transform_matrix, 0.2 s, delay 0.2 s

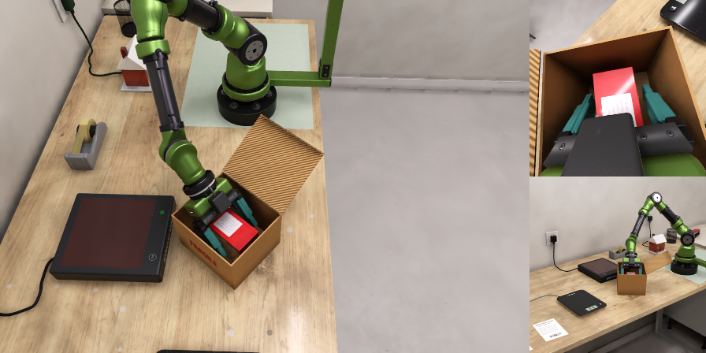R 461 2 60, 41 50 -76, 78 -63 0, 85. Camera 879 74 846, -59 -1 -81, -3 100 0
matrix: 0.482 0.776 0.407 0.461 0.592 -0.631 0.501 0.002 0.645 0.000 -0.764 0.060; gripper: 0.085

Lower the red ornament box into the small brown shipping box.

matrix: 0.482 0.776 0.407 0.459 0.593 -0.631 0.500 0.000 0.645 0.000 -0.764 0.072; gripper: 0.094
